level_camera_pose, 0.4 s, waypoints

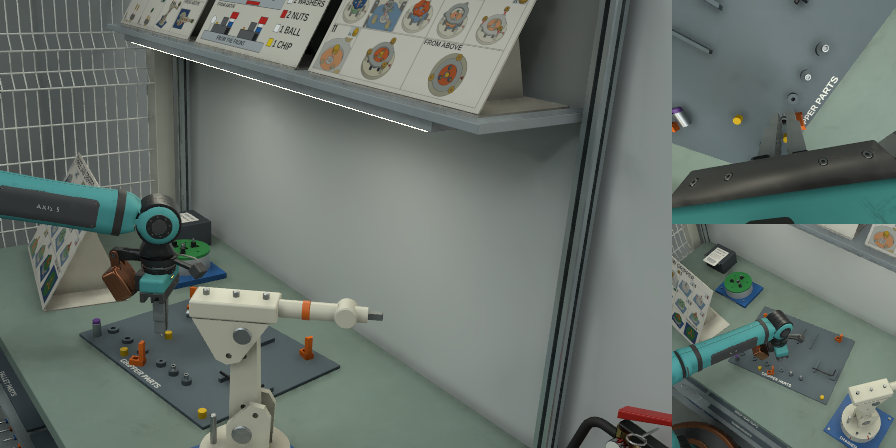R -317 708 1382, 0 100 0, -8 0 -100, 9. Base. Camera 797, 1 33 94, 100 -4 0
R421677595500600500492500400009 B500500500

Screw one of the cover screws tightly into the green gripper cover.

R417671638500600500516500401000
